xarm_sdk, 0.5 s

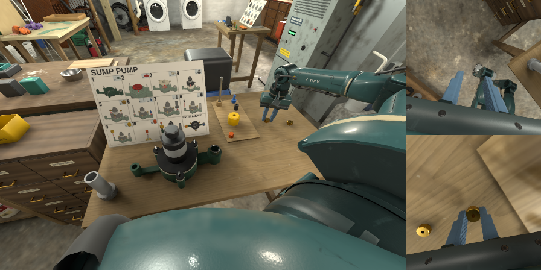R 396 -568 37, 0 0 -100, 68 73 0, 23. L 339 391 265, 0 0 -100, 29 -96 0, 36. Base. Head -31 47. Camera 98 -41 486, 59 -35 -73, -51 -86 0
right.set_servo_cartesian([396.2, -567.8, 37.2, 180.0, -0.3, 136.9])
right.set_gripper_position(180)
left.set_servo_cartesian([339.1, 391.4, 264.9, -180.0, 0.3, 16.7])
left.set_gripper_position(279)
base.move(0.0, 0.0, 0.0)
head.move(-30.9, 46.8)

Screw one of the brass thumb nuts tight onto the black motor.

right.set_servo_cartesian([395.9, -567.1, 48.0, 180.0, -0.4, 136.9])
right.set_gripper_position(3)
left.set_servo_cartesian([339.2, 391.4, 264.9, -180.0, 0.3, 16.7])
